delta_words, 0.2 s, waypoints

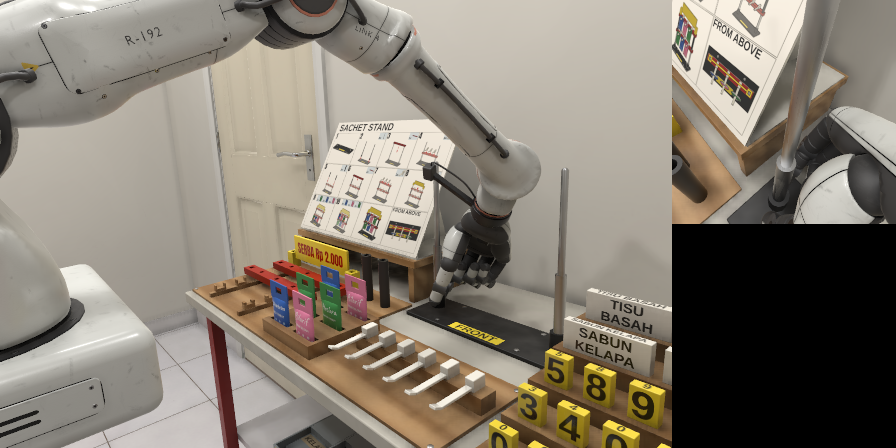R 177 348 870, -46 89 1, 42 21 88, 17, tips 21 39 176, 21 94 178, 9 61 103, -14 57 92, -30 56 83. Base. Camera 376, -1 22 97, 100 7 0

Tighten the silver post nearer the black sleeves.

R down 1 tipaway 0 close 8t501506500i501494500m500500503r500500502l501500502 B500500500
